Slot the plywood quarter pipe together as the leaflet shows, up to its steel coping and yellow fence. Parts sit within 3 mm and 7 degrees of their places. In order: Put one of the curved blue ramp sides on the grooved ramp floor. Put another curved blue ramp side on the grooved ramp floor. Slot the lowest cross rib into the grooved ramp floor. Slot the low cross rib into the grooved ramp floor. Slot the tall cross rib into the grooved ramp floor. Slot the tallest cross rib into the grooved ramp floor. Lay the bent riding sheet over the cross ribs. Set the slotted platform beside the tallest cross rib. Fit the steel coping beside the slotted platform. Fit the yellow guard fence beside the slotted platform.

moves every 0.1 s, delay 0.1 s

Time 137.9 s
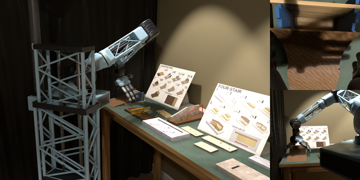C514 R483651806524596513549500413152t500381656i530618660m500619660r470618660e518521715

R500483500t500509508i500491506m500490506r500492505e500493492
R500478500t500511510i500488508m500488508r500489507
R499480500t500505504i500495503m500495503r500495503
R499488500t500505504i500497502m500497502r500497502
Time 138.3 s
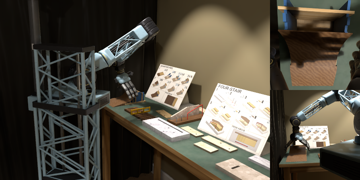C514 R483645806524596513549500413152t500388663i530609666m500609666r470610666e517518713

Ri500499501m500498501
Rt500505504i500498502m500497502r500498502
Rt500502501i500499501m500499501r500499501
R500500500i500498501m500499501r500497502
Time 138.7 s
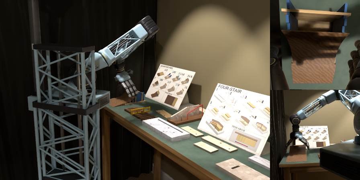C514 R483643806524596513549500413152t500392666i530607668m500606668r470608667e517516712

Rt500502501i500502499m500497502r500501500
Rt500506504i500506497m500492505r500505498
Rt500512508i500511494m500489507r500510495
Rt500513509i500515491m500490507r500512493
Rm500491506
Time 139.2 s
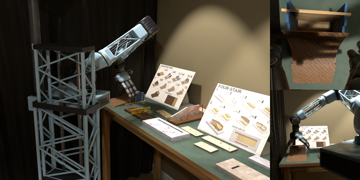C514 R483643806524596513549500413152t500399671i530614664m500598673r470614664e517516712

Ri500508494r500506496
Rm500496502r500505496
Rr500504497
R500499500t500503500m500497500
R500493500t500506499m500494500
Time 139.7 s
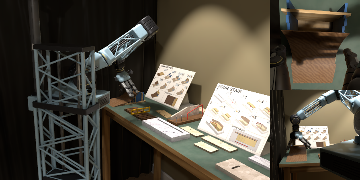C514 R483643806524596513549500413152t500407676i530624657m500591678r470624658e517516712

R501486500t500508499m500492500
R502477498500504500500t500509499m500490500e498489490
R504473496500509501500t500510500m500490500
R507478492500516501500t500510500m500489500
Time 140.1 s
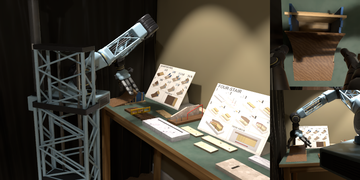C514 R484637806524596513547500412143t500416676i530625657m500582678r470625657e516513709

R510486488500522501500t500508500m500489500
R513494486500527501500t500506500m500489500e497492495
R515498484500530502500t500506500m500489500e499496496
R516500484500531502500t500506500m500489500e499496496
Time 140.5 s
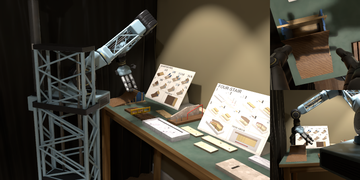C514 R488631802525597506520501402119t500426676i530625657m500568678r470625657e514508706

R515500484500531501500t500508500m500489500e499496496
R515499484500531501500t500508499m500488500e499496495
R515500484500531501500t500509499m500488500e500496494
R515499484500531501500t500509499m500488495e500496493
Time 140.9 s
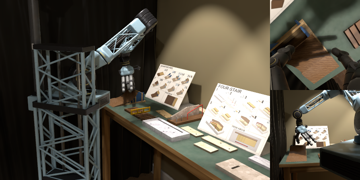C514 R494631795522597496474501403099t500433676i530625657m500555678r470625657e514506703

R515500483500531501500t500509500m500488490e501497492
R516500483500531501500t500509500m500495495
R515499483501531501500t500510500m500497494
R515499484501531501500t500510499m500499497
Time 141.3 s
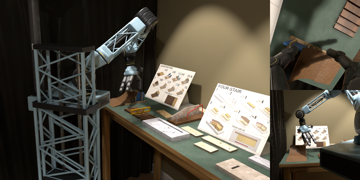C514 R500631787516598487434501425075t500443676i530625657m500540671r470625657e514504699

R515500483501531501500t500510494e502495486
R516500483501531500500t500510491m500500499e502495485
R516500483502530500500t500502501i500497503m500496499r500498501e501493484
R515499483502530500500t500500499i500500501m500500499r500499500e500492484
